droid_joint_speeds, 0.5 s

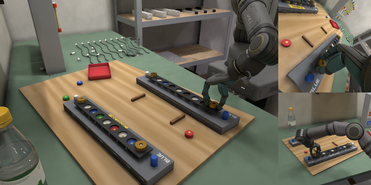R joints -26 49 29 68 -51 94 134, 473 248 70, 0 0 -100, 26 -96 0, 24, tips 13 18 105, 18 55 106, 3 54 106. Torso joints 461. Base. Camera 911 654 411, -38 -80 -47, -90 44 -3

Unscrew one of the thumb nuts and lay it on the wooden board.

[0.53, -0.61, 0.27, 1.04, -0.49, -1.30, -1.09, 0.92, 0.001, 0.024, -0.006, 0.000, -0.013, -0.006, 0.000, -0.002, -0.004, -0.001, 0.000, 0.000, 0.000]
